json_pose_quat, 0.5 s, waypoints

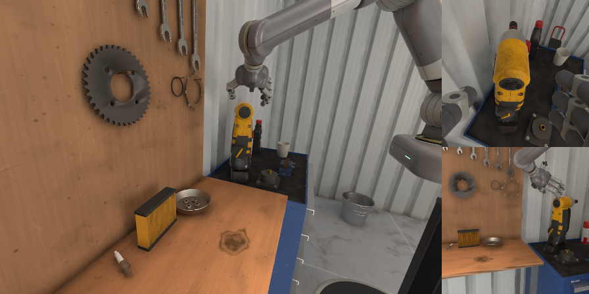R 692 19 333, 26 -77 -58, -94 -34 3, 101, tips 0 -64 175, 30 61 178, 0 61 178, -30 61 178. Camera 465 824 366, 37 -88 -30, -92 -40 4
{"arm": {"position": [0.692, 0.019, 0.333], "rotation": [0.275, 0.733, -0.502, 0.368], "gripper": 0.101, "thumb": [0.000, -0.064, 0.175], "index": [0.030, 0.061, 0.178], "middle": [0.000, 0.061, 0.178], "ring": [-0.030, 0.061, 0.178]}}

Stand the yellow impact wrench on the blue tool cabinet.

{"done": true}
